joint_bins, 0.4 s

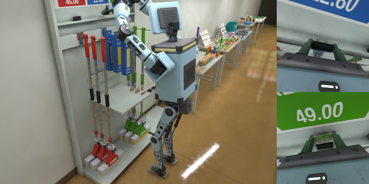R joints 137 5 -76 33 63 -73 -155, 645 -142 811, 93 -3 -37, 0 -100 8, 59. L joints 136 14 -75 55 66 -83 -140, 599 127 779, 89 -1 -45, -1 -100 1, 67. Torso joints 517. Base. Camera -672 1459 961, 51 -73 -46, -82 -57 0

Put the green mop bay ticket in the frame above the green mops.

126 130 127 134 126 128 133 131 124 116 128 99 125 140 113 134 128 128 128 128
